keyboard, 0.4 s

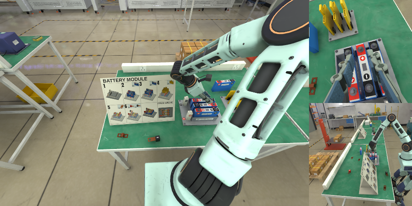R 309 518 446, 72 70 3, 3 1 -100, 31. Base. Camera 1488, 0 78 62, 100 0 0

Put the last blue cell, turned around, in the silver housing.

> r3
